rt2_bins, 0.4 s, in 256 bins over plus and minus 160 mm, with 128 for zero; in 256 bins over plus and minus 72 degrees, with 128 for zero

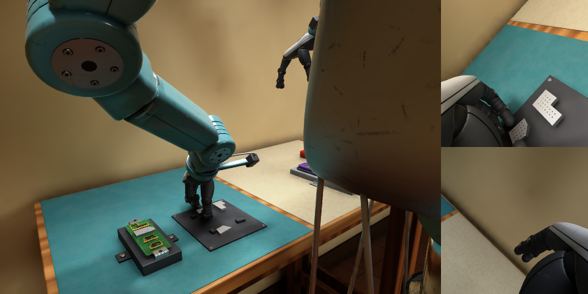R 491 -285 266, 0 0 -100, 100 0 0, 96, tips 15 -12 123, 21 106 124, 4 106 125. L 457 72 1, 0 0 -100, -99 15 0, 12, tips 18 -28 106, 18 -66 108, 6 -44 74. Base. Camera -50 381 318, 78 -57 -26, -60 -80 -3

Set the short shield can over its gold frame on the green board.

0 128 128 128 128 128 128 0 128 128 128 128 128 128 128 128 128 128 128 128 128 128 128 243 128 125 128 129 133 128 128 128 128 128 128 128
